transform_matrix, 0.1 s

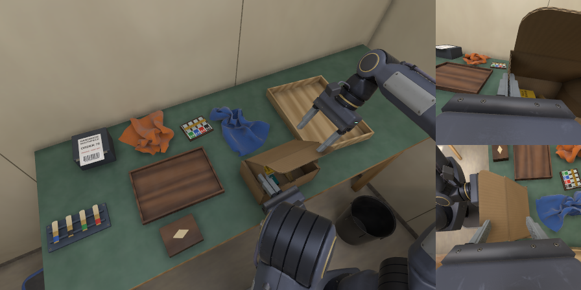R 462 -220 233, 0 50 -86, 100 1 0, 78. L 452 -77 122, 100 6 -4, 6 -100 5, 2. Base. Camera 205 203 778, 51 -26 -82, -43 -90 1
right matrix: -0.006 1.000 -0.003 0.462 0.864 0.007 0.503 -0.220 0.503 0.001 -0.865 0.233; gripper: 0.078
left matrix: 0.040 0.061 0.997 0.452 0.054 -0.997 0.058 -0.077 0.998 0.052 -0.043 0.122; gripper: 0.002
base: 0.000 0.000 0.000

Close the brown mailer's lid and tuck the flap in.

right matrix: -0.004 1.000 -0.002 0.452 0.865 0.004 0.502 -0.221 0.502 0.001 -0.865 0.213
left matrix: 0.049 0.064 0.997 0.452 0.054 -0.997 0.061 -0.077 0.997 0.051 -0.052 0.121; gripper: 0.000
